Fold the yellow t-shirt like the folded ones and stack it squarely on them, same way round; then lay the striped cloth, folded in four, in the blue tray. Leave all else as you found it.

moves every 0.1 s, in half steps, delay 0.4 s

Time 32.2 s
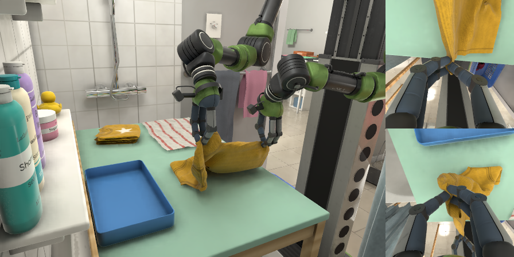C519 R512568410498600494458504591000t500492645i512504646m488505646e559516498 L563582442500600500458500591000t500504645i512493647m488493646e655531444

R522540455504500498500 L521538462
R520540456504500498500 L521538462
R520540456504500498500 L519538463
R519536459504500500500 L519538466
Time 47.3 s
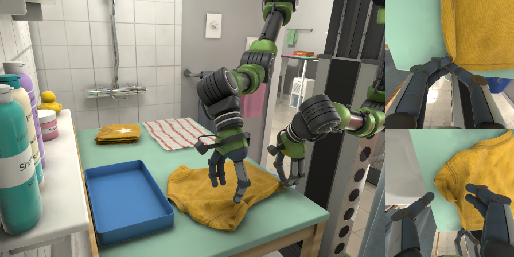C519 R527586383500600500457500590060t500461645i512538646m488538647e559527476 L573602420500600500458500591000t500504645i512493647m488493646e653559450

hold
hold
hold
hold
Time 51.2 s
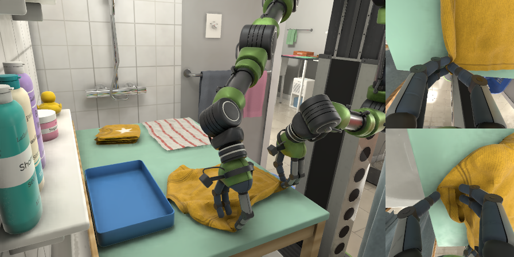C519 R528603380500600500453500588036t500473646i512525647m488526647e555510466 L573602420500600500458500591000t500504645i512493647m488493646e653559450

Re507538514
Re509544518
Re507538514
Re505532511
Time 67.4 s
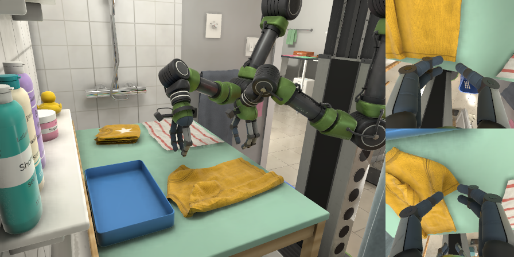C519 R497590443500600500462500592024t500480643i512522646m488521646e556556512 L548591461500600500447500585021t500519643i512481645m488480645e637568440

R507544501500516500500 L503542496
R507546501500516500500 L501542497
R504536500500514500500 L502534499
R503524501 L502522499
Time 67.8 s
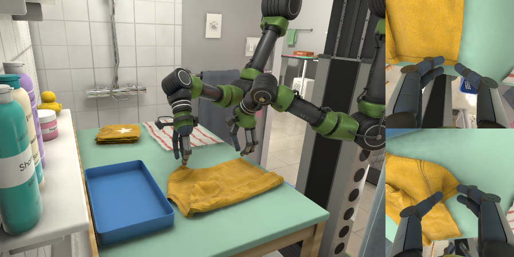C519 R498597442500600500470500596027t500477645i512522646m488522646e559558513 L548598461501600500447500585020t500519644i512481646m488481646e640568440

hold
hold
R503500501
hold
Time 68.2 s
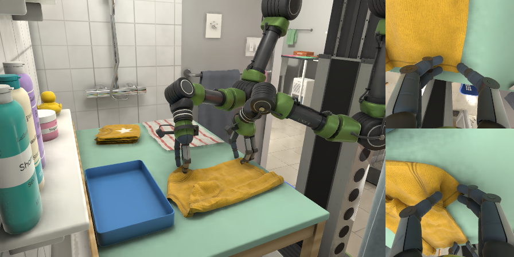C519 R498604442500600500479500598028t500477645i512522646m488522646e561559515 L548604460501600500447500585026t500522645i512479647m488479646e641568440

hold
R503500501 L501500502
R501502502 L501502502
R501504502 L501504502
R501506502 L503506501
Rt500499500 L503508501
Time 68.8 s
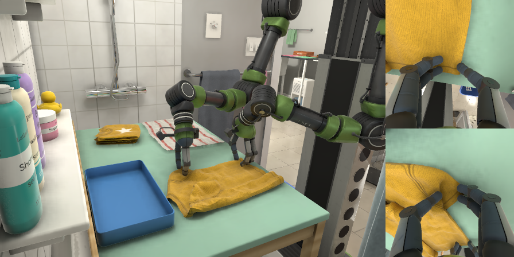C519 R499605442500600500480500598028t500477645i512522646m488522646e561559515 L548605460500600500447500585026t500522645i512479647m488479646e641568440

Rt500499501 L503508501
R503504501
Rt500498501
R501506502
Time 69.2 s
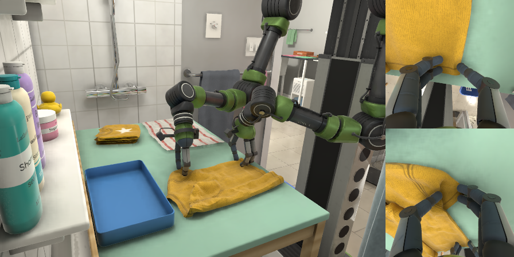C519 R499605442500600500480500598028t500477645i512522646m488522646e561559515 L548606460500600500447500585026t500522645i512479647m488479646e642568440

hold
hold
R501504502 L501504502m500499501
Rm500501500 Li500499501
Rt500497501
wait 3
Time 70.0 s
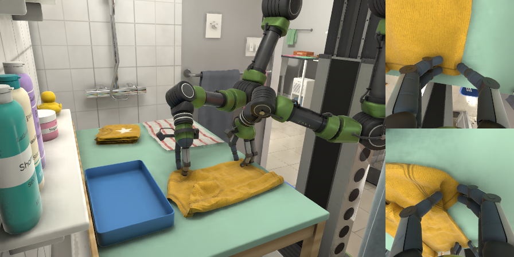C519 R498605442500600500480501598028t500477645i512522646m488522646e561559515 L548606460500600500447500585026t500522645i512479647m488479647e641568440

Rt500497501
hold
hold
hold
hold
Rt500496501
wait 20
Rt500497501
hold
Li500501500
Rt500498501 Lm500501500
R502504499t500504500i500496500m500496500 L504504498t500496500i500505500m500505500
R503504496t500505500 L504504496
R504504496i500496500m500496500 L506504495t500496500i500505500m500505500
R504506496t500505500i500496500m500496500 L506504495t500496500i500505500m500505500
R504504496t500504500i500496500m500496500 L506504495t500496500i500504500m500505500
R504504496t500504500i500496500m500496500 L505504493t500496500i500504500
R504506494t500504500i500496500m500496500 L505504493t500496500i500504500m500504500
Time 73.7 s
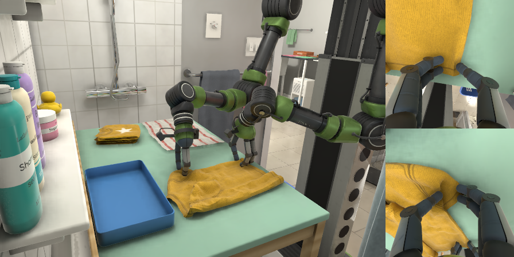C519 R499605442500600500480501598023t500479645i512519646m488520646e561559514 L548606460500600500447500585020t500519645i512482646m488482646e642568440

Rt500504500i500496500m500496500 L507504492t500496500i500504500m500504500
R504504494t500504500i500496500m500496500 L507504492t500496501i500504501m500504501
R504504494i500495500m500496500 L507504492t500496501i500503501m500504501
R504506494t500503501i500495500m500496500 L507506492t500495500i500503501m500503501
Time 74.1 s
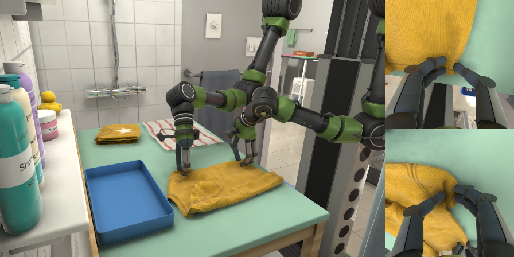C519 R499605441500600500480500598015t500484645i512515646m488516646e561559514 L549606459500600500447500585011t500515645i512487646m488487646e642568440

R504506494t500503501i500495500m500496500 L507506492t500494499i500504500m500504500
R504506494t500503501i500495500m500496500 Lt500494499i500504500m500505500
R504506494t500504500i500495500m500496500 Lt500499499i500504500
Rt500504500i500495500m500495500 Li500505500m500505500
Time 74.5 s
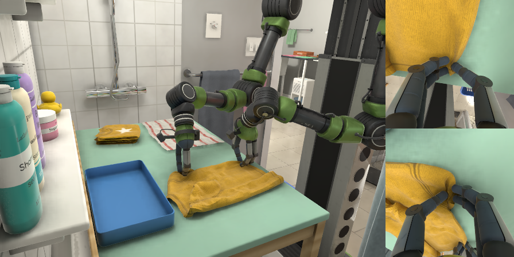C519 R499605440500600500480500598006t500488645i512511647m488511646e560558513 L550606458500600500447500585002t500511646i512492646m488492646e643568440

Rt500504501i500494500m500495500 L504506498i500505500m500505500
R502504499i500494500m500495500 Lt500490496i500505498m500505498
Rt500499500i500498499m500494499 Lt500477489i500513492m500513492
Rt500508496i500491496m500493497 L501504502t500467480i500521486m500522486
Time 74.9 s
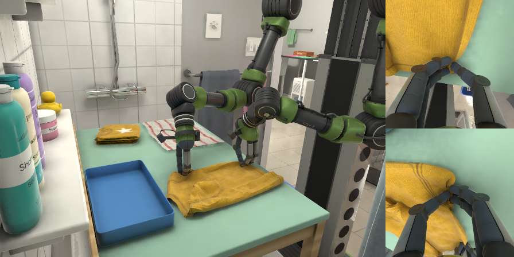C519 R499605438500600500480500598000t500493645i512506647m488508647e560558513 L550606457500600500447500585000t500511646i512495647m488496647e644568440

Rt500520489i500481491m500483492 L501504502t500467479i500522486m500523486
R503504501t500530481i500474485m500476486
Rt500530480i500472484m500476486
Rt500527481m500477486
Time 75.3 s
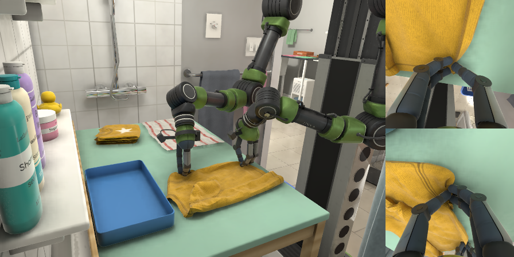C519 R499605438500600500480500598000t500494646i512505648m488505648e560558512 L550606457500600500447500585000t500509646i512497646m488497646e644568440

hold
Ri500477486m500479487
hold
hold
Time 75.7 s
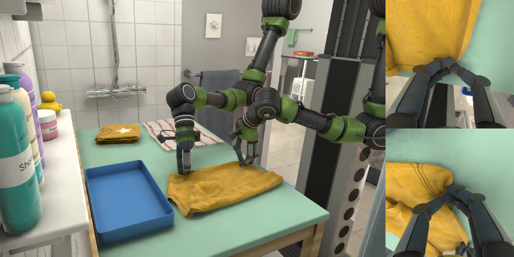C519 R500606438500600500480500598000t500500643i512501646m488500645e560558512 L550606457500600500447500585000t500508645i512497646m488497646e644568440

hold
R498488501 L503498501
R498476501500498500500 L502494499
R496464502 L502488499
R496460502500496500500 L502486499
R496458502t500524483 L502484499
R495458503500496500500 L503482501
R495458503 L502482499
R495462503500496500500 L502484499
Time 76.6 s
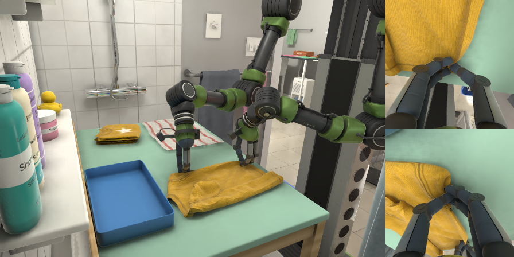C519 R499602438500600500479500598000t500501642i512500646m488499645e559558512 L550605457500600500447500585000t500508645i512497646m488497646e644568440

R496470502 L502488499
hold
hold
hold
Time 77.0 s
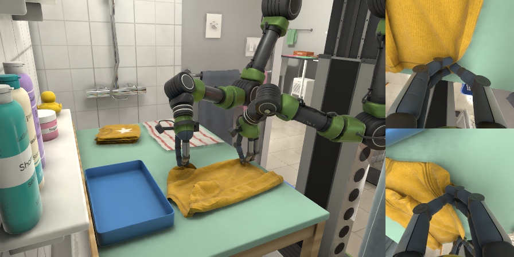C519 R498596439500600500477500597000t500501642i512500646m488499645e558557511 L551602456500600500447500585000t500508645i512497646m488497646e643568440

hold
hold
hold
hold
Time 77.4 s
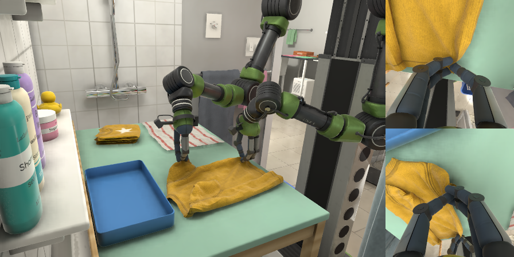C519 R498593439500600500476500597000t500501642i512500646m488499645e557556511 L551601456500600500447500585000t500508645i512497646m488497646e643568440

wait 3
R501500497498494501500
R500502496498490501500t500516489i500485491m500488492
R499502494498486501500t500494499i500507498m500508499
R499504494500484500500t500475503i500527501m500528502
R499502494500482500500t500468503m500525502
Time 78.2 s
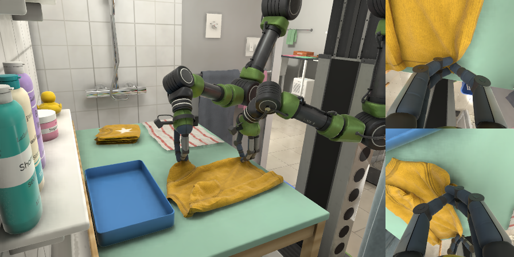C519 R498593439500600500476500597000t500501642i512499646m488499645e557556511 L551601456500600500447500585000t500508645i512497646m488497646e643568440

R499504494500482500500t500471504m500522502
R499502494500482500500t500484502i500515501m500515501
R497504495500482500500t500494500i500509500
hold
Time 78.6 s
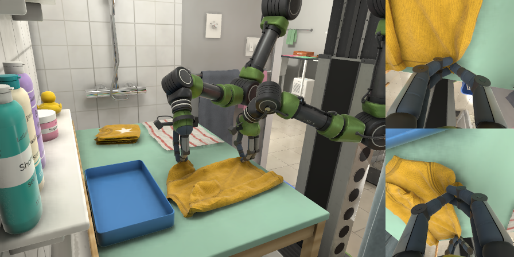C519 R497594438500600500469500595004t500490643i512511645m488511645e556555510 L551601456500600500447500585000t500508645i512497646m488497646e643568440

Rt500499500
hold
hold
R503498501
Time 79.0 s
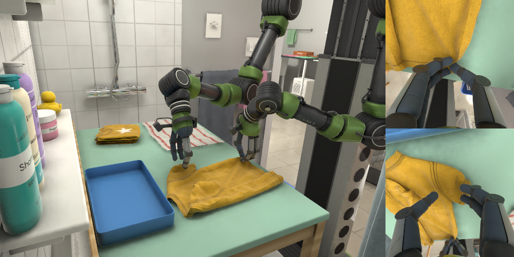C519 R497595436500600500460500592045t500468646i512530647m488530647e554554508 L551601456500600500447500585000t500508645i512497646m488497646e643568440

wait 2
R501508506498498501500t500505500i500495500m500495500
R499518512
R499526516500496500500t500505500m500494500
R500530518t500503499m500497499
R501530520501496502500t500512497i500492498m500491498
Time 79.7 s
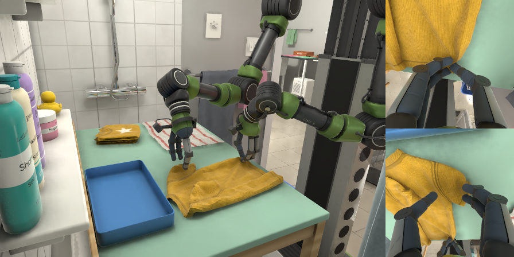C519 R497595436500600500458500591047t500467646i512532646m488532647e554554508 L551601456500600500447500585000t500508645i512497646m488497646e643568440

R499530521t500504499i500497499m500497499
R499530521501496502500t500509498i500493499m500493499
R498530519t500495501i500502501m500503501
R500522513
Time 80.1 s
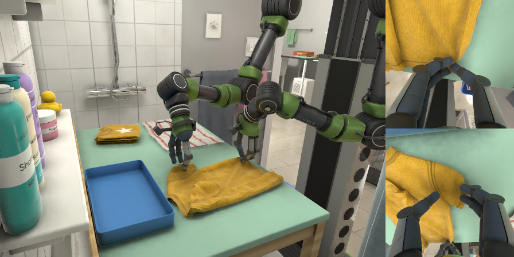C519 R496599438500600500457500590036t500473645i512527646m488526646e555555510 L551601456500600500447500585000t500508645i512497646m488497646e643568440

R502512508500498500500t500494502
hold
R501500502
hold
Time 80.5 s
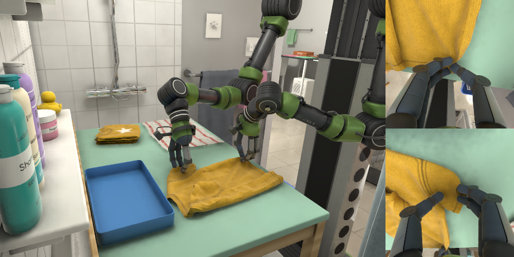C519 R496604441499600500455500589027t500478644i512522646m488522646e556556511 L551601456500600500447500585000t500508645i512497646m488497646e643568440

hold
hold
R503500501
R503502501
R503504501
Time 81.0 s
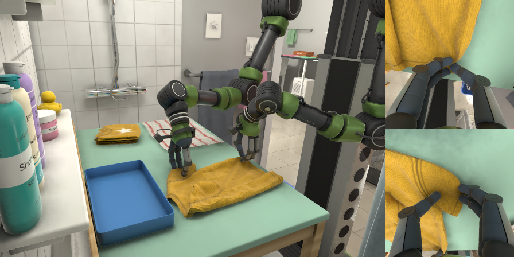C519 R496605442499600500454500589034t500474646i512525646m488525646e556556512 L551601456500600500447500585000t500508645i512497646m488497646e643568440

R503506501
R501508502
R501508502
Rm500501500
R501506502
R501504502t500499500
